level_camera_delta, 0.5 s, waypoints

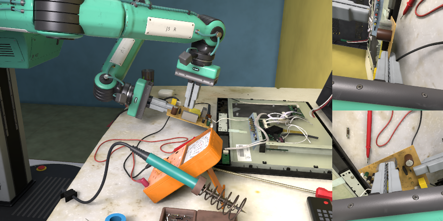R 67 311 903, -19 98 4, -91 -20 38, 4. L 13 350 966, 95 31 -8, -31 95 2, 1. Camera 413, 0 35 94, 100 0 0

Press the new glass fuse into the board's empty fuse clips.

R490505585508463514496 L500500500500500499499
